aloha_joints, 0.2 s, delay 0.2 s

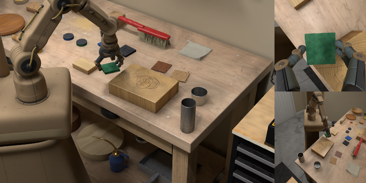R joints -21 32 107 15 48 -29, 335 179 971, -5 30 -95, 96 28 4, 57, tips 0 -36 122, 10 34 123, -10 37 123. Torso joints 507. Camera 320 -1280 1986, 6 78 -62, 99 -10 -3
[-0.362, 0.553, 1.871, 0.259, 0.831, -0.504, 0.54, 0.000, -0.036, 0.122, 0.010, 0.034, 0.123, -0.010, 0.037, 0.123, 0.507]

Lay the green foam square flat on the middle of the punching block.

[-0.306, 0.494, 1.904, 0.249, 0.635, 0.199, 0.39, 0.000, -0.028, 0.122, 0.010, 0.030, 0.123, -0.010, 0.031, 0.123, 0.507]
